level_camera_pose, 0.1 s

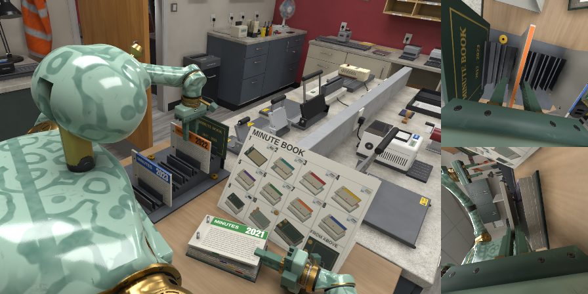R 159 656 553, -86 8 50, 8 100 -4, 6. L -65 527 956, 0 100 0, -65 0 -76, 32. Base. Camera 715, 4 51 86, 100 -8 0
R540664388414508550508600496006 L484632489500600500435500424032 B500500500

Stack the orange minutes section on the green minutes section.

R540664388414508550508600496021 L484632489500600500435500424000
